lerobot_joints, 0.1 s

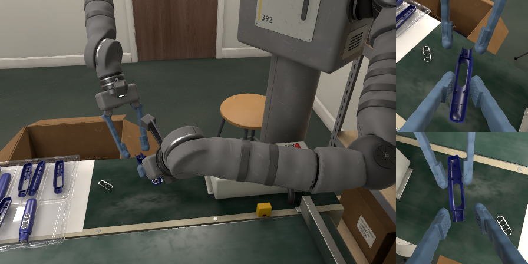R joints 100 45 -129 106 -78 35 -47, 509 -127 106, 9 52 -85, 99 -16 1, 38. L joints 51 24 -63 85 -111 77 -78, 517 -52 92, -13 -71 -69, -98 17 0, 24. Camera 866 485 657, -56 -59 -58, -73 69 1
{"right_j1.pos": 100.3, "right_j2.pos": 44.6, "right_j3.pos": -128.8, "right_j4.pos": 106.0, "right_j5.pos": -77.8, "right_j6.pos": 34.5, "right_j7.pos": -47.4, "right_grip.pos": 31, "left_j1.pos": 50.9, "left_j2.pos": 24.1, "left_j3.pos": -62.6, "left_j4.pos": 84.7, "left_j5.pos": -110.7, "left_j6.pos": 77.4, "left_j7.pos": -78.3, "left_grip.pos": 20}

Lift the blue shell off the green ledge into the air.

{"right_j1.pos": 102.5, "right_j2.pos": 42.5, "right_j3.pos": -128.0, "right_j4.pos": 100.7, "right_j5.pos": -79.2, "right_j6.pos": 46.5, "right_j7.pos": -57.8, "right_grip.pos": 31, "left_j1.pos": 49.5, "left_j2.pos": 28.5, "left_j3.pos": -61.3, "left_j4.pos": 87.8, "left_j5.pos": -109.9, "left_j6.pos": 77.2, "left_j7.pos": -78.3, "left_grip.pos": 18}
